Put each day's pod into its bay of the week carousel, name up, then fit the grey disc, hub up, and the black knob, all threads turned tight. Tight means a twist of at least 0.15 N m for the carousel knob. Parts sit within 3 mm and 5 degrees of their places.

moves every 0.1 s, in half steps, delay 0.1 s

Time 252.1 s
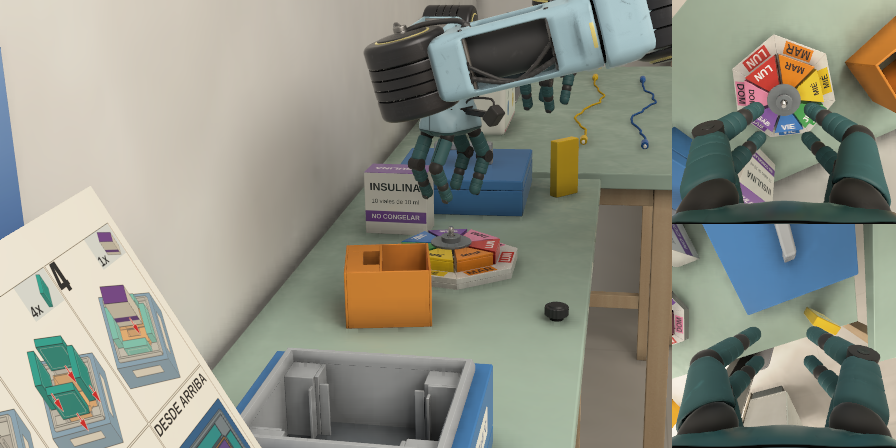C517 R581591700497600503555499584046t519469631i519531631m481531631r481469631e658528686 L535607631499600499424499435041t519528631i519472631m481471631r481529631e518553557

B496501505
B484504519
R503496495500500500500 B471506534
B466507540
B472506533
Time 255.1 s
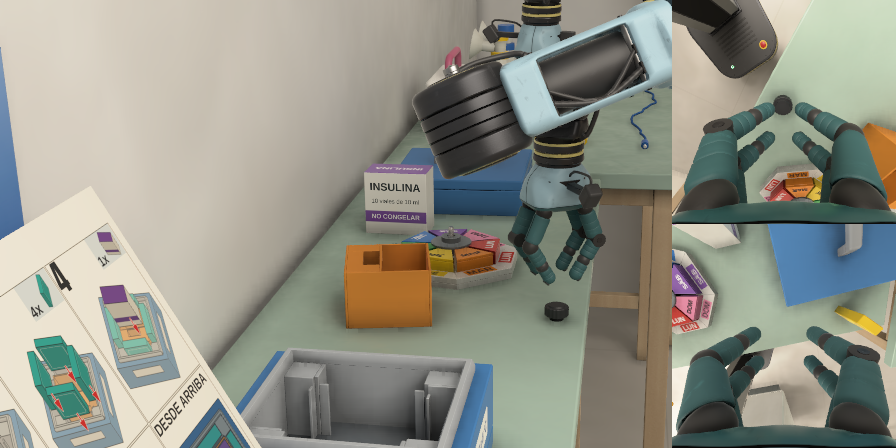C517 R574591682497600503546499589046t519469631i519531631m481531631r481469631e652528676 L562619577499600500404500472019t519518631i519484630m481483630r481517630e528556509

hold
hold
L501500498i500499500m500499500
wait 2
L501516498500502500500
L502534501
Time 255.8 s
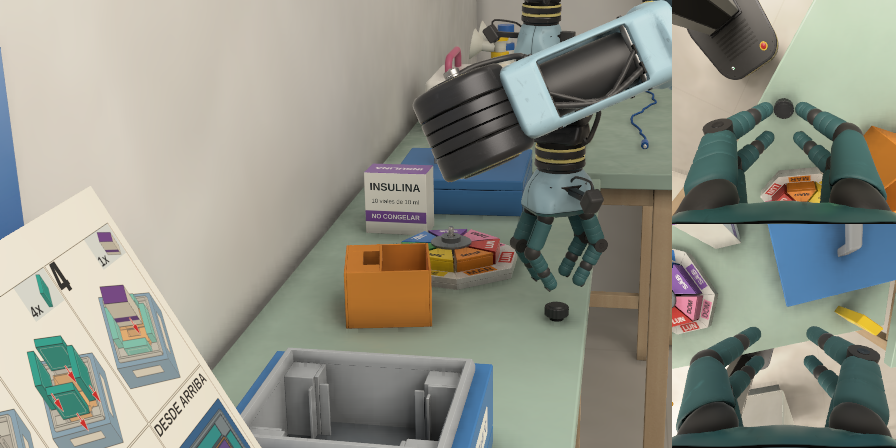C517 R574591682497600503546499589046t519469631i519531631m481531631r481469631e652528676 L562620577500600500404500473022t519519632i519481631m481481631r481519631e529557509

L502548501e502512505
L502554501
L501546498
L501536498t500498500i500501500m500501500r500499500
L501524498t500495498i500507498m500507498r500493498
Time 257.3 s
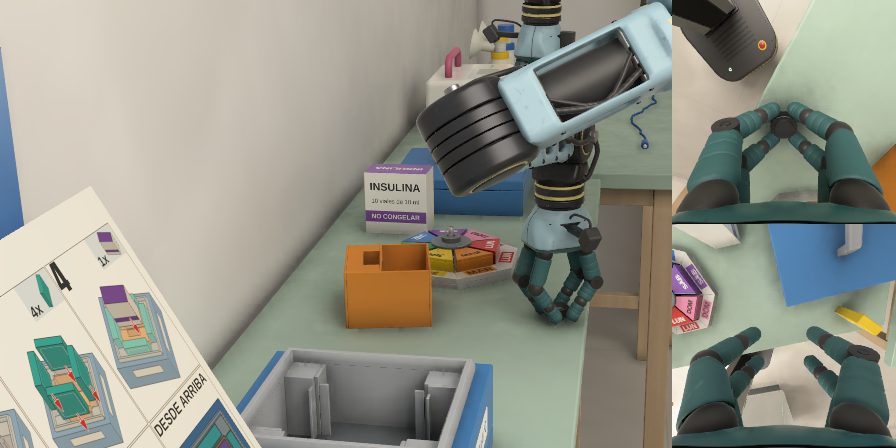C517 R574591682497600503546499589046t519469631i519531631m481531631r481469631e652528676 L562632577500600500404500473006t519511631i519488631m481488631r481513631e530561510

L501498498t500490495i500517492m500517492r500483492
L503492499t499490496
L503482499i500513494m500511495r500487494
L503462499i500514493m500511494r500488494
L501446498
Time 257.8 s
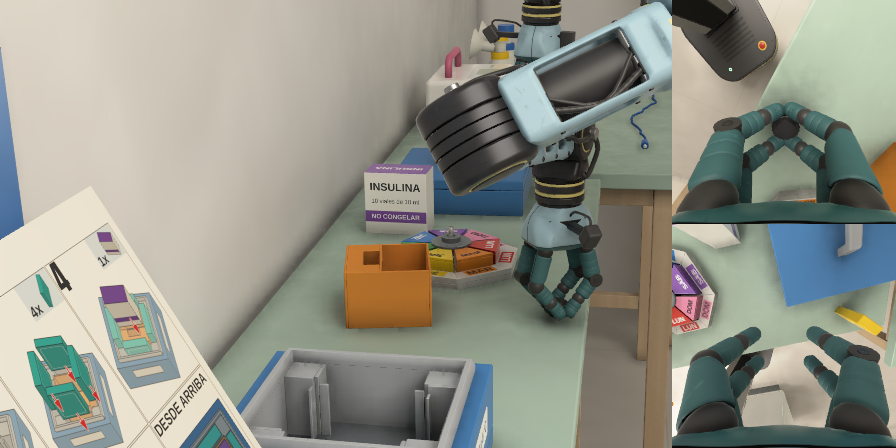C517 R574591682497600503546499589046t519469631i519531631m481531631r481469631e652528676 L562630577500600500404500473000t520507629i519493629m481495628r481507628e529560510

L501440498r500487494
L501448498
L501464498
hold
hold
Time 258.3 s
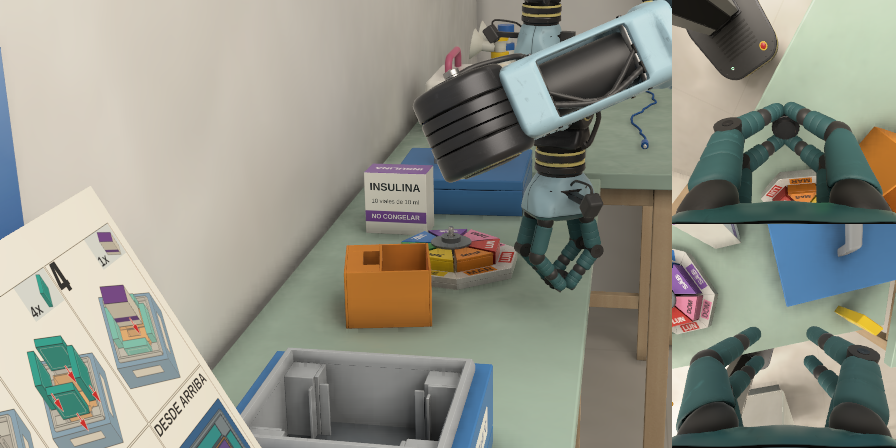C517 R574591682497600503546499589046t519469631i519531631m481531631r481469631e652528676 L562621577500600500404500473000t520507629i519493629m481495628r481507629e529557509

hold
hold
R495508484495520506500t500504500i500495500m500495500r500505500 L488494528500488500500
R484518470487544513500 L472488560500474500500
R473530451477574520500t500504500 L452482604500456500500e489504584
R464540437466596523500t500504500i500495500m500495500r500505500 L438478632500444500500
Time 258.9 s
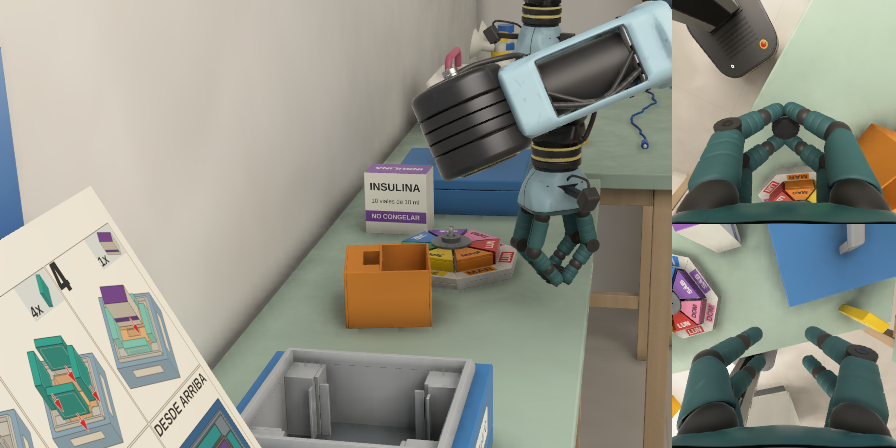C517 R573592680495600501552502585041t519471631i519529631m481528631r481472631e653528676 L561620580500600500405500469000t520507629i519493629m481495628r481507629e528557511

R462546429458608521500t500504500i500496500r500504500 L429476650500438500500
R459548421452614520500t500501500i500499500m500498500r500502500 L425474657502434501500
R460548419446614518500t500502500i500496499m500496499r500504499 L425474662502432501500
R458550418441612515500t500501500i500498500m500498500r500502500 L427476658502432501500
R458552418435610510500t500502499i500496499m500496499r500504499e500540500 L433480641502438501500
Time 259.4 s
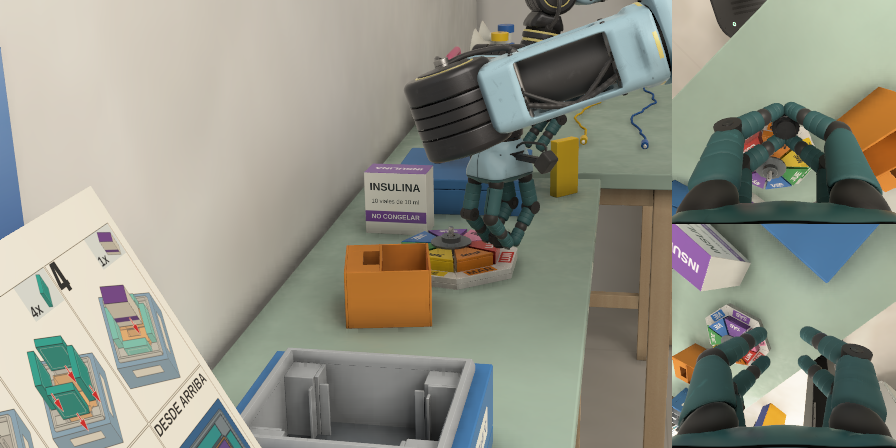C517 R565600667476596485592527530033t519475631i519524631m481524631r481476631e654535677 L547616607501600499424500435000t520507629i519493629m481495628r481507629e528558534

R457554420430608505500t500499500i500501500m500501500r500499500e501542498 L444486620504448502500
R458554418426604501500t500502500i500497500m500497500r500503500 L459494585504462502500
R457552420422600499500 L472500555503474504500
R463550427428586497500 L485506530
R468544439436572494500t500500501i500502501m500503501r500497501 L493510514
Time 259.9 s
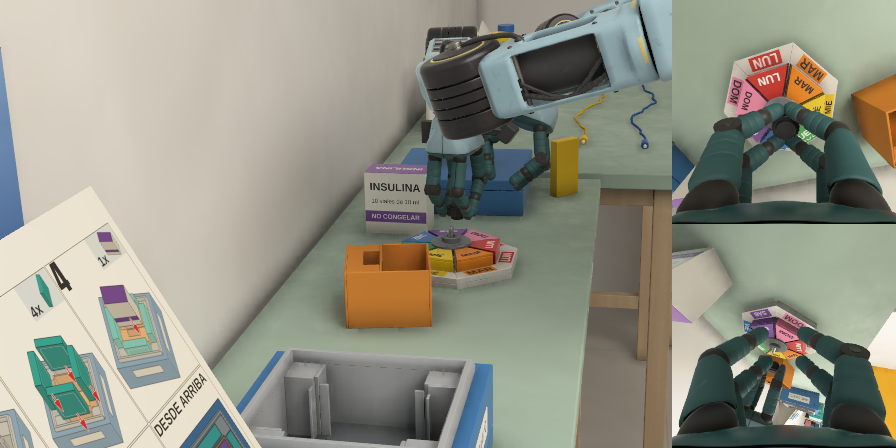C517 R556610652456584468584525451027t519477630i519521630m481520630r481480631e654543677 L536614630501600499450500414000t520507629i519493629m481495628r481507629e534557553

R478536455451552495500
R486528470466534496500
R494518481480520499500i500502500 L501502498502500501500
Rm500501500
hold
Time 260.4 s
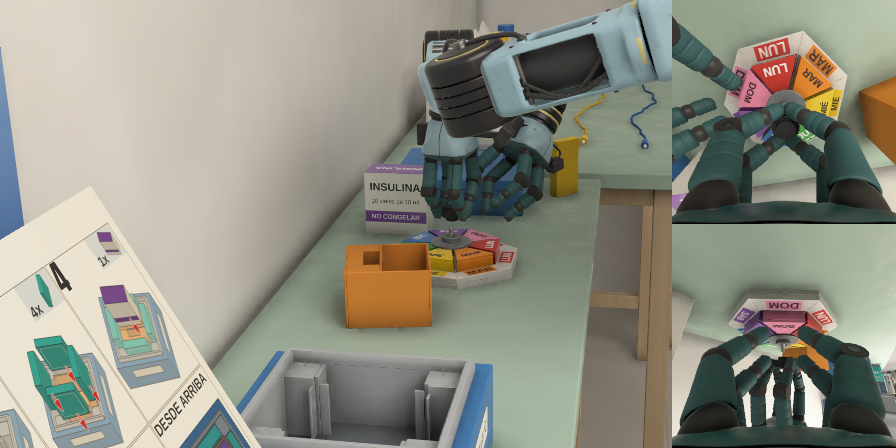C517 R551617643446573459560501420029t519477631i519523631m481523631r481477631e653551675 L535615632500600499452500412000t520507629i519493629m481495628r481507629e535557555

hold
hold
R492514494 L500504496
R487530491 L500508496
R488538489 L500510496
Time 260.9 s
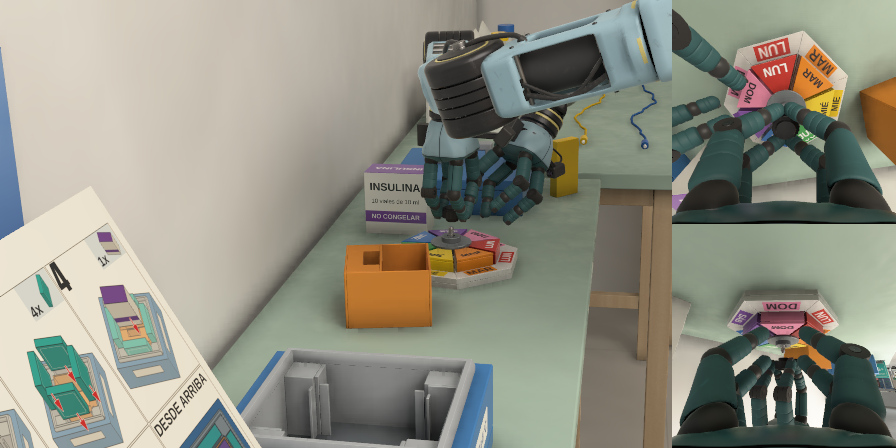C517 R551618642445573459559500420030t519477631i519523631m481523631r481477631e653551675 L535616632500600500452500412000t520507629i519493629m481495628r481507629e535558555

R492536494 L499512497
R497528496 L501512498
R501520498 L503512499
R503514499 L503510499
R504510497 L501510498
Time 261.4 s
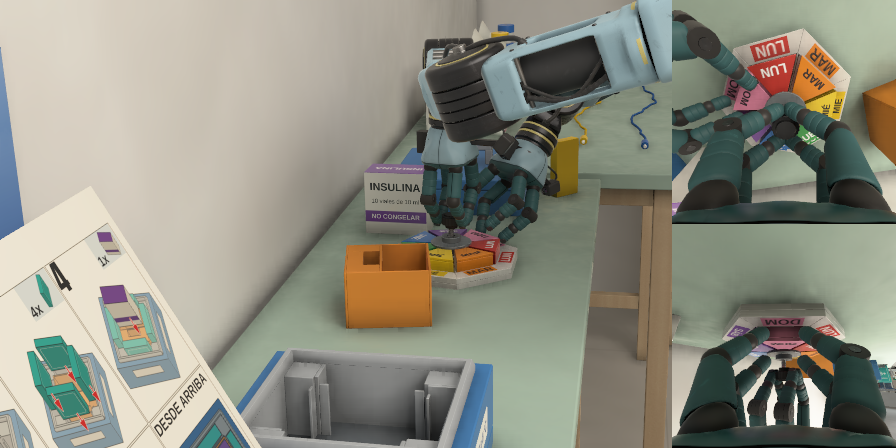C517 R549625642445573459560500420030t519477631i519523631m481523631r481477631e650555673 L535618632500600500452500412000t520507629i519493629m481495628r481507629e535559555

R502508496
R502506496 L502506496
hold
Rt500499500
Lt499493497i500513494m500510495r500488494
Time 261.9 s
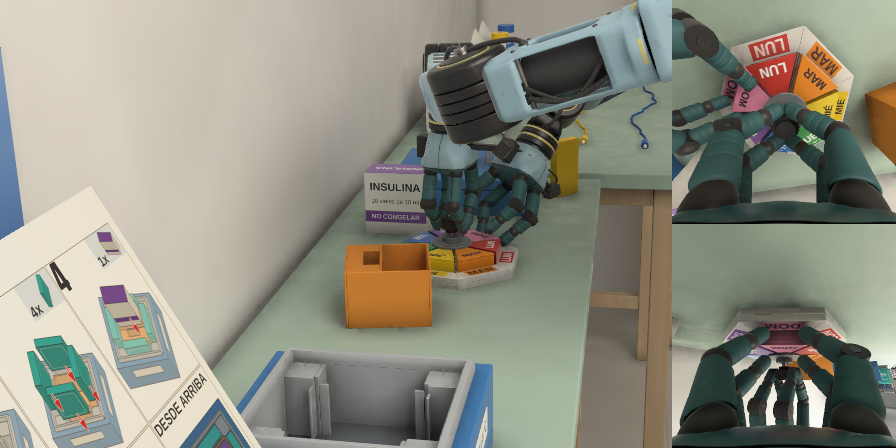C517 R549626641445573459559500420029t518477631i519523631m481523631r481477631e650556673 L535620631500600500452500412000t520507629i519493629m481495628r481507629e535559555

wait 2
R501504498 L503498499500524500500
Ri500500501 L504498497500554500500
Rt501499500 L504498497500594500500i500512494m500509496r500489495
L504498497500624500500
L504498497502644501500t499494497
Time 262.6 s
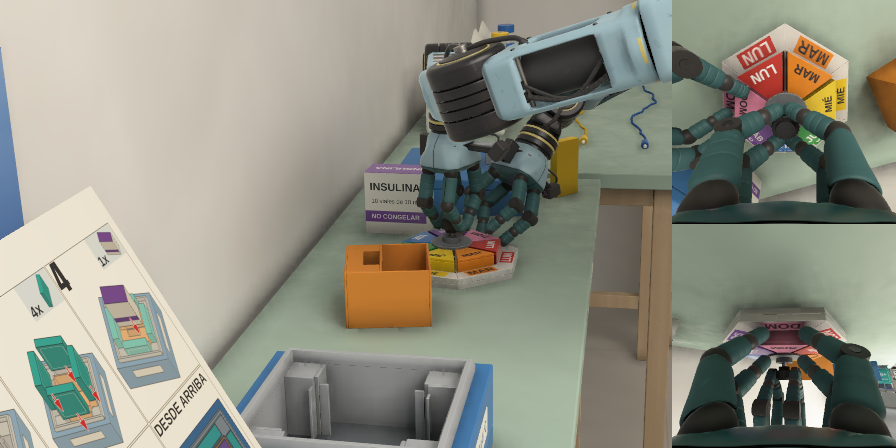C517 R549626641445573459559500420030t519477631i519523631m481523631r481477631e650556673 L535620631500600500423500436000t520506629i519492629m481495628r481507629e535558555

L503500495502652501500i500511495m500508496r500490495
L503500495500656500500
L500500496500656500500m500507496
L500500496500656500500
L500500496500656500500m500508496
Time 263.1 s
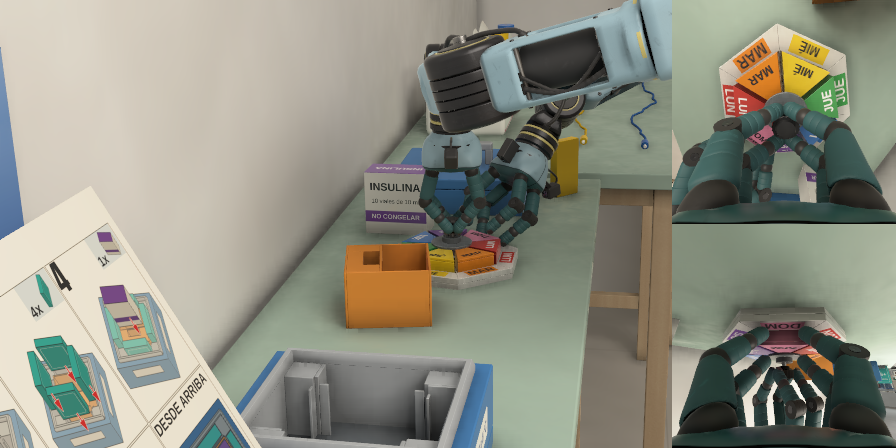C517 R549625641445573459560500420030t519477631i519523631m481523631r481477631e650556673 L536620631500600500403500523000t520507629i519492629m481495628r481507629e534556555

L500498496502656501500
L499498497502658501500
L499500497502658501500
Ri500501500 L499500497500658500500
L498500499500656500500
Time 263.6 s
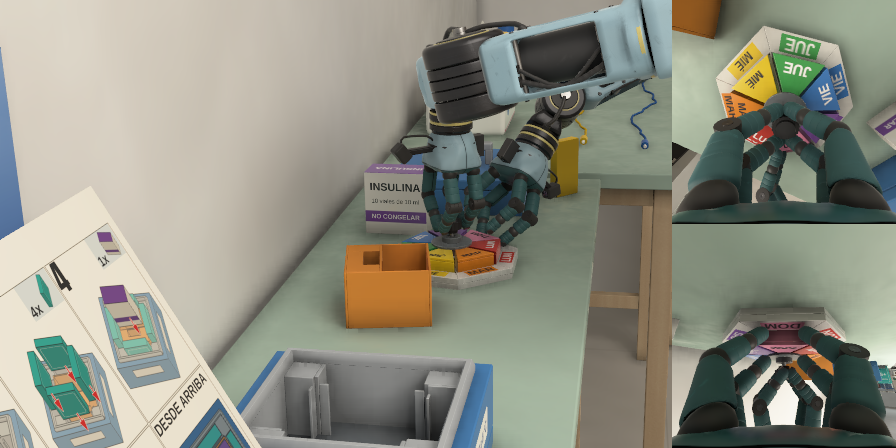C517 R549625641445573459560500420030t519477631i519523631m481523631r481477631e650556673 L535620631500600500471500596000t520506629i519492629m481495628r481507629e533554554

L498500499500656500500
L498500499502656501500
L497498501502656501500
L499500502502656501500i500512494m500509495r500489494
Ri500501501 L499500502500656500500
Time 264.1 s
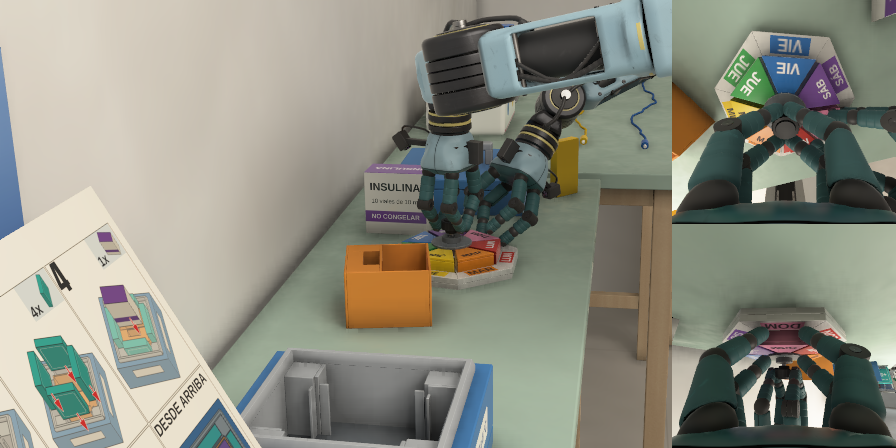C517 R549626641445573460559500420030t519477631i519523631m481523631r481477631e650556673 L535620631500600500575500566000t520506629i519492629m481495628r481507629e533552555

L499500502500656500500r500489495
Rt500500501 L501498503500658500500t498493497i500513494m500510495
L501498503500658500500r500488495
L502500501500658500500
L504500502500656500500
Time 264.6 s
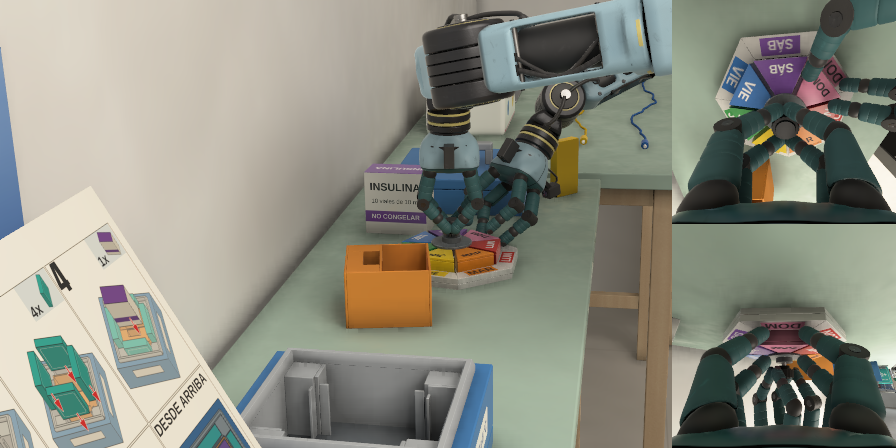C517 R549625642445573460559500420030t519477631i519523631m481523631r481477631e650556673 L535620631500600500598500479000t520506629i519492629m481495628r481507629e533551555

Rt500499500 L504500502500658500500t499494497m500509495r500489494
L504500502500658500500t499498499i500508497m500504498r500494497
L504500500500650500500t499505501i500498500m500495501r500503500
L504500500500610500500t499510502i500491502m500488503r500510502
Rt500499500 L503500499500566500500t499511502i500490502m500487503r500511502
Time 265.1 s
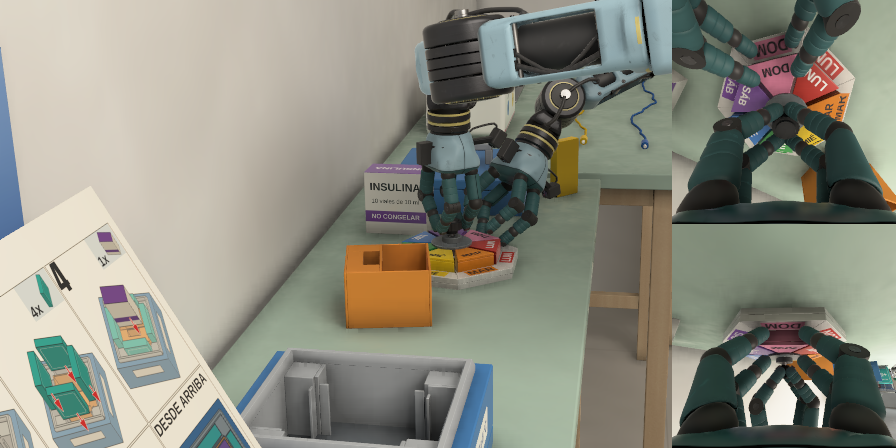C517 R549625642445573459559500420030t519477631i519523631m481523631r481477631e650556673 L535620632500600500526500403004t520510630i519490630m481491629r481510629e533550556

Lt499510501i500490501m500488502r500510502
Ri500501500 Lt499506501i500496501m500495501r500509502
Rt500499500 Lt499501500i500499500m500499500r500504501
Lt500498500r500499500
L501498498500492500500
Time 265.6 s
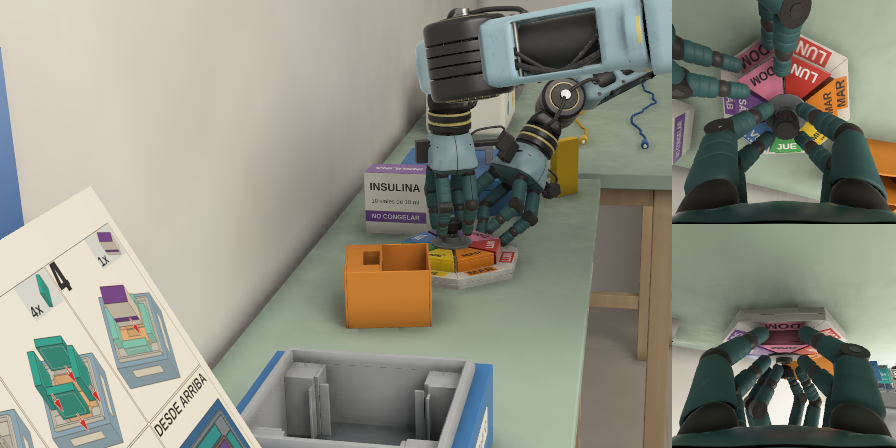C517 R549626642445573459559500420030t518477631i519523631m481523631r481477631e650556673 L535620632500600500513500401022t518519631i519482631m481482631r481520632e533550556

L502498496500458500500
L503498495500418500500
L500500496500378500500
L502500496500352500500
L501500498500340500500
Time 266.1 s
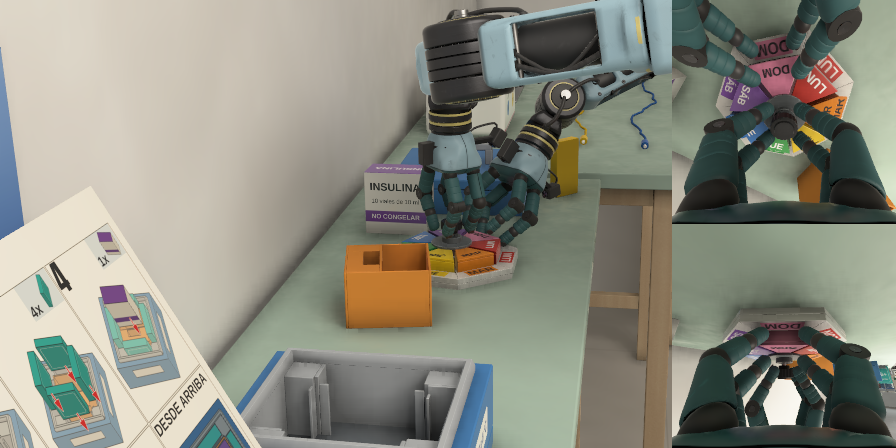C517 R549626641445573459559500420030t518477631i519523631m481523631r481477631e650556673 L535620631500600500553500415019t519517631i519482631m481482631r481518631e533550556

L501498498500334500500
L501498498500332500500
L501498498500332500500
L501500498500332500500
Ri500501501 L501500498500332500500
